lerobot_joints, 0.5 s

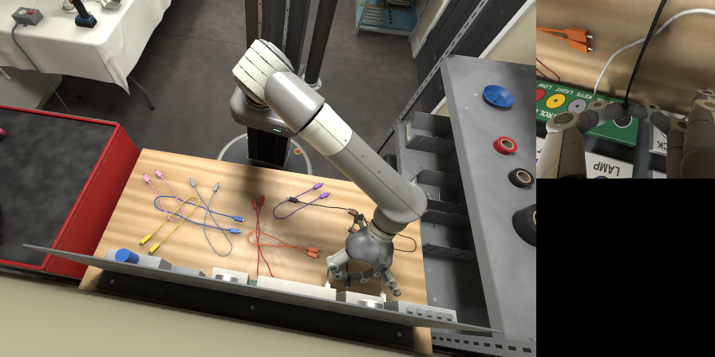R joints -11 46 55 89 -95 78 -38, 604 419 912, 50 -7 -86, -19 96 -19, 6, tips 0 -16 157, 30 117 164, 0 13 160, -30 126 155. Torso joints 644. Base. Camera 760 216 1666, -45 -11 -89, -30 95 3
{"j1.pos": -11.2, "j2.pos": 45.7, "j3.pos": 54.6, "j4.pos": 89.4, "j5.pos": -94.9, "j6.pos": 77.6, "j7.pos": -37.5, "grip.pos": 4, "thumb_x.pos": 0.0, "thumb_y.pos": -16.4, "thumb_z.pos": 156.6, "index_x.pos": 30.3, "index_y.pos": 117.0, "index_z.pos": 163.6, "middle_x.pos": 0.0, "middle_y.pos": 13.1, "middle_z.pos": 159.6, "ring_x.pos": -30.3, "ring_y.pos": 126.3, "ring_z.pos": 155.5, "t1.pos": 644.3, "forward.pos": 0.0, "left.pos": 0.0, "turn_left.pos": 0.0}

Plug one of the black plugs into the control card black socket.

{"j1.pos": -11.0, "j2.pos": 45.5, "j3.pos": 54.5, "j4.pos": 89.7, "j5.pos": -95.1, "j6.pos": 77.4, "j7.pos": -37.1, "grip.pos": 0, "thumb_x.pos": 0.0, "thumb_y.pos": 3.3, "thumb_z.pos": 144.0, "index_x.pos": 30.3, "index_y.pos": 121.7, "index_z.pos": 159.8, "middle_x.pos": 0.0, "middle_y.pos": -18.9, "middle_z.pos": 135.8, "ring_x.pos": -30.3, "ring_y.pos": 125.8, "ring_z.pos": 155.6, "t1.pos": 644.3, "forward.pos": 0.0, "left.pos": 0.0, "turn_left.pos": 0.0}
